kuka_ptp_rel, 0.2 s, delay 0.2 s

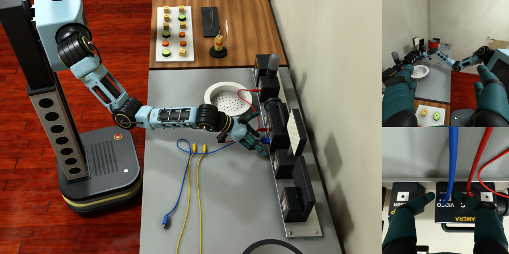R joints 25 25 30 78 27 -56 -113, 616 -588 930, 83 -23 -51, 26 96 -1, 34, tips 18 -26 132, 19 24 131, -19 92 115, -19 -92 115. L joints 57 28 -15 99 -61 88 -117, 431 65 1239, -18 -96 -22, -98 16 11, 112, tips 19 66 131, 19 -66 131, -19 -66 131, -19 66 131. Torso joints 674. Base. Camera 149 -1308 1981, 18 61 -77, 96 -29 0

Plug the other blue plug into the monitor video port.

R: PTP_REL {A1 -0.66, A2 0.03, A3 0.37, A4 1.69, A5 0.04, A6 -1.13, A7 0.49}
R: GRIP(23.9)
R: SET_thumb({thumb_x -0.1, thumb_y 4.6, thumb_z 0.1})
R: SET_index({index_x 0.0, index_y -4.4, index_z -0.1})
R: SET_middle({middle_x 0.0, middle_y -31.1, middle_z 15.0})
R: SET_ring({ring_x 0.0, ring_y 30.0, ring_z 14.5})
